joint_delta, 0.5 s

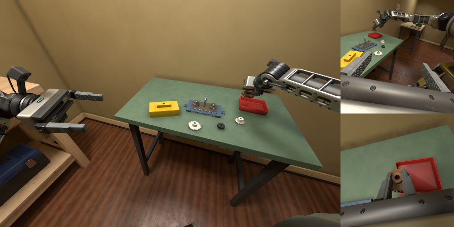R joints 57 78 -58 89 -132 58 54, 535 -563 110, 60 -40 -70, -56 -83 0, 21. L joints 41 36 -22 92 -54 86 -64, 429 110 215, -21 -97 -15, -97 22 -5, 110. Torso joints 343. Camera 121 -24 425, 73 -21 -65, -28 -96 0

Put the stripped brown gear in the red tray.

R453509488414510409490479
